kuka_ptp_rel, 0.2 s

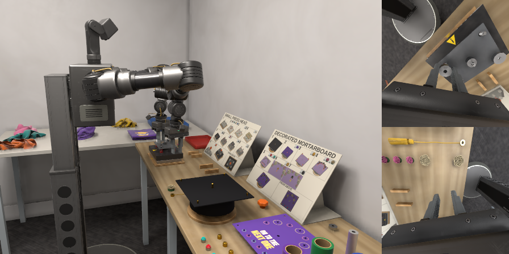R joints 100 23 -114 124 -68 -3 80, 418 -168 167, 0 0 -100, -95 -31 0, 29. L joints 95 15 -114 124 -68 -8 144, 388 126 135, -1 0 -100, 79 61 0, 28. Torso joints 825. Base. Camera 131 -1496 611, 25 94 -23, 97 -26 1

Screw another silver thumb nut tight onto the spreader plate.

L: PTP_REL {A1 -0.07, A2 -0.02, A3 -0.04, A4 0.02, A5 0.02, A6 -0.10, A7 0.03}
L: GRIP(20.6)
